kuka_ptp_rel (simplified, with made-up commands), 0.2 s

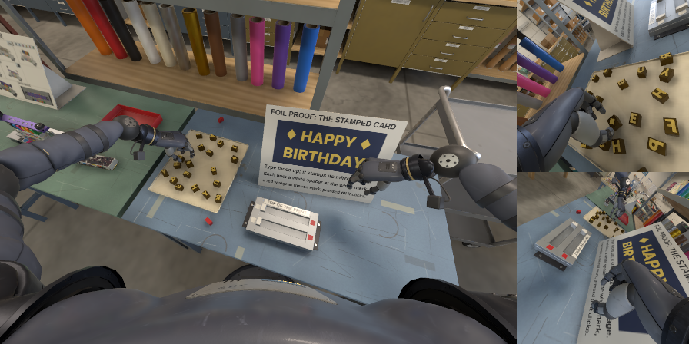R joints 3 71 -19 112 99 -56 -55, 400 -301 133, 1 5 -100, 34 94 5, 21, tips 15 22 125, 15 72 126, 7 43 74, -10 40 66, -21 39 59. L joints 62 55 -88 71 124 -44 -75, 555 300 58, 2 -5 -100, -39 92 -6, 18, tips 15 -23 124, 16 -70 126, 7 -43 74, -10 -40 66, -22 -39 60. Torso joints 830. Base. Camera 119 2 676, 52 2 -85, 3 -100 0

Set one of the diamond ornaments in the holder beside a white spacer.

R: GRIP(21.1)
L: PTP_REL {A1 -0.95, A2 0.46, A3 -1.22, A4 1.98, A5 -1.88, A6 5.61, A7 5.32}
L: GRIP(20.8)
L: SET_thumb({thumb_x -0.4, thumb_y 1.3, thumb_z 0.2})
L: SET_index({index_x -1.0, index_y -2.2, index_z 0.0})
